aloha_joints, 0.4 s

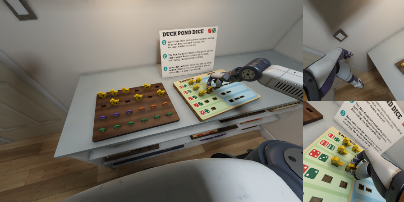R joints 76 98 -82 115 77 -48 20, 457 -473 860, 0 0 -100, 100 4 0, 8, tips 16 34 124, 24 56 126, 7 58 125, -10 43 56, -22 42 51. L joints 119 49 -75 67 82 -96 17, 607 381 1218, 0 0 -100, -100 0 0, 96, tips 15 12 123, 21 -106 124, 4 -106 125, -13 -107 122, -28 -104 102. Torso joints 580. Base. Head -15 51. Camera 123 -19 1285, 61 -16 -78, -25 -97 0
[2.078, 0.858, -1.304, 1.175, 1.424, -1.684, 0.297, 1.00, 0.015, 0.012, 0.123, 0.021, -0.106, 0.124, 0.004, -0.106, 0.125, -0.013, -0.107, 0.122, -0.028, -0.104, 0.102, 1.329, 1.713, -1.436, 2.003, 1.352, -0.841, 0.341, 0.08, 0.016, 0.034, 0.124, 0.024, 0.056, 0.126, 0.007, 0.058, 0.125, -0.010, 0.043, 0.056, -0.022, 0.042, 0.051, 0.580, 0.000, 0.000, 0.000, -0.255, 0.893]

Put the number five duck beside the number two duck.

[2.077, 0.858, -1.304, 1.174, 1.424, -1.684, 0.297, 1.00, 0.015, 0.012, 0.123, 0.021, -0.106, 0.124, 0.004, -0.106, 0.125, -0.013, -0.107, 0.122, -0.028, -0.104, 0.102, 1.309, 1.710, -1.455, 2.002, 1.328, -0.807, 0.355, 0.00, 0.019, 0.043, 0.122, 0.023, 0.050, 0.124, 0.006, 0.055, 0.123, -0.010, 0.043, 0.056, -0.021, 0.041, 0.051, 0.580, 0.000, 0.000, 0.000, -0.255, 0.893]
